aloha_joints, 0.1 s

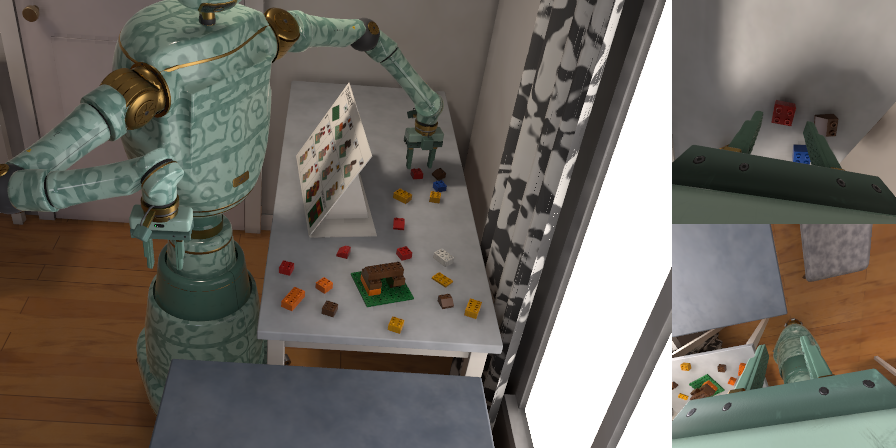R joints -9 77 22 133 133 -131 -41, 303 -399 310, 0 0 -100, -81 -59 0, 45. L joints 59 76 -101 60 124 -54 -52, 318 645 48, 0 0 -100, 69 72 -1, 57. Torso joints 376. Base. Camera 1170 -1158 1265, -43 68 -60, 81 58 7
[1.026, 1.325, -1.766, 1.047, 2.158, -0.940, -0.914, 0.52, -0.163, 1.341, 0.390, 2.314, 2.325, -2.288, -0.709, 0.41, 0.376, 0.000, 0.000, 0.000]

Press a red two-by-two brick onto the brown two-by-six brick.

[1.020, 1.318, -1.768, 1.041, 2.154, -0.931, -0.909, 0.52, -0.163, 1.341, 0.390, 2.314, 2.325, -2.288, -0.709, 0.41, 0.376, 0.000, 0.000, 0.000]
